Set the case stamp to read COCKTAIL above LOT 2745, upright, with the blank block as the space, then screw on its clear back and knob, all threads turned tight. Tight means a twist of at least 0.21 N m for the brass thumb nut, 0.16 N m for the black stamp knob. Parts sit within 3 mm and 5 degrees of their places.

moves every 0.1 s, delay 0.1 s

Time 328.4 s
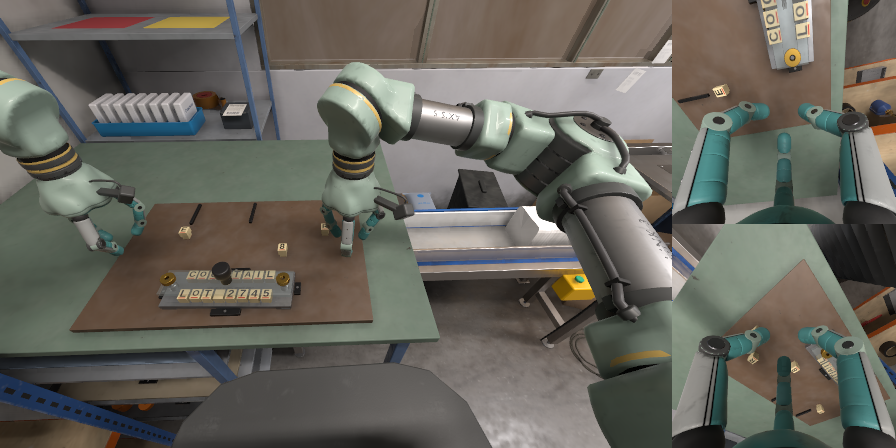C545 R505590330500600500407500463038t500473646i523514647m477513647e573545323 L398591330500600500534500406039t500527647i524486646m476487646e365529267 E497545

hold
hold
hold
hold
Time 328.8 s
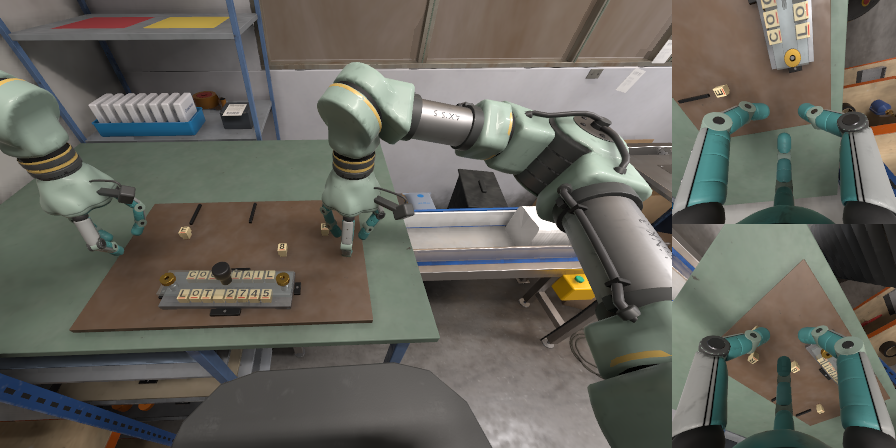C545 R505590330500600500407500463038t500473646i523514647m477513647e573545323 L398591330500600500534500406039t500527647i524486646m476487646e365529267 E497545

hold
hold
hold
hold
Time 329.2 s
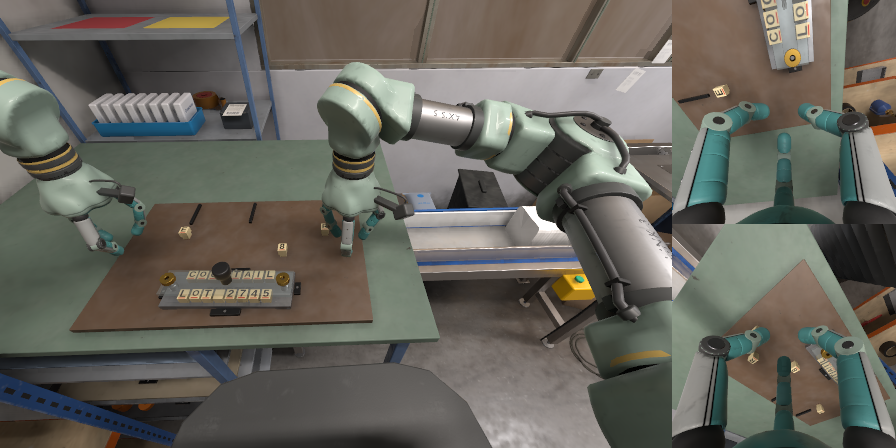C545 R505590330500600500407500463038t500473646i523514647m477513647e573545323 L398591330500600500534500406039t500527647i524486646m476487646e365529267 E497545

done
